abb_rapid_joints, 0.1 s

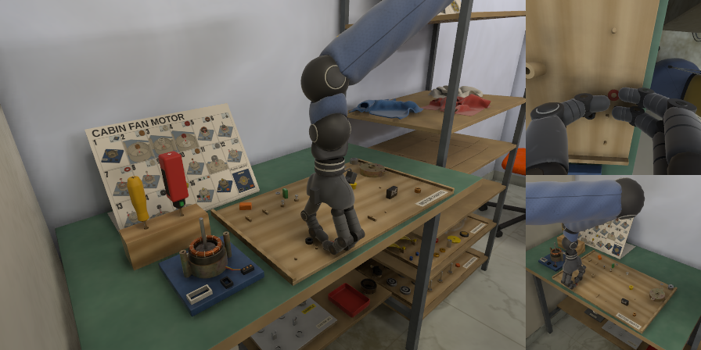R joints 88 34 -124 111 -58 -13 -18, 623 -172 12, -1 0 -100, -100 -3 1, 7, tips 0 -17 159, 15 17 161, -15 9 158. Torso joints 893. Base. Camera 193 267 445, 78 -50 -39, -56 -82 -7
MoveAbsJ [88.0,33.9,-123.7,110.6,-57.8,-13.1,-18.2], vmax, fine, tool0;
g_MoveTo 7.1;
Set_thumb [0.0,-16.9,158.8];
Set_index [15.2,16.5,160.5];
Set_middle [-15.2,9.0,158.5];
Set_torso [893.5];
Set_base [0.0,0.0,0.0];

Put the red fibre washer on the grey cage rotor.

MoveAbsJ [89.0,34.0,-123.0,111.5,-58.8,-12.4,-17.3], vmax, fine, tool0;
g_MoveTo 0.0;
Set_thumb [0.0,-13.7,157.5];
Set_index [15.2,12.0,158.5];
Set_middle [-15.2,8.7,158.3];
